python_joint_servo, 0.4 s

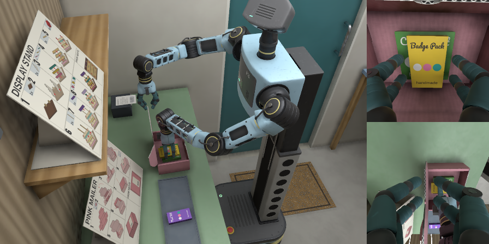R joints 56 39 -52 91 68 -99 -141, 527 -187 1055, 0 10 -100, -100 -3 0, 18, tips 19 -17 131, 19 17 131, -19 17 131, -19 -17 131. L joints 43 -7 -65 57 35 -85 -32, 460 -50 867, 0 0 -100, -4 100 0, 72, tips 18 44 131, 19 -44 131, -19 -44 131, -19 44 131. Torso joints 843. Base. Camera 515 973 2068, -9 -70 -70, -99 15 -2
right.servo_j([0.976, 0.682, -0.914, 1.588, 1.187, -1.731, -2.458])
right.gripper.move(0.018)
right.move_thumb(0.019, -0.017, 0.131)
right.move_index(0.019, 0.017, 0.131)
right.move_middle(-0.019, 0.017, 0.131)
right.move_ring(-0.019, -0.017, 0.131)
left.servo_j([0.744, -0.114, -1.131, 0.999, 0.603, -1.477, -0.563])
left.gripper.move(0.072)
left.move_thumb(0.018, 0.044, 0.131)
left.move_index(0.019, -0.044, 0.131)
left.move_middle(-0.019, -0.044, 0.131)
left.move_ring(-0.019, 0.044, 0.131)
torso.move(0.843)
base.move(0.000, 0.000, 0.000)

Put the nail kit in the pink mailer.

right.servo_j([0.976, 0.681, -0.914, 1.588, 1.187, -1.731, -2.457])
left.servo_j([0.718, 0.139, -1.056, 1.423, 0.665, -1.689, -0.536])
left.gripper.move(0.061)
left.move_thumb(0.018, 0.040, 0.131)
left.move_index(0.019, -0.040, 0.131)
left.move_middle(-0.019, -0.040, 0.131)
left.move_ring(-0.019, 0.041, 0.131)
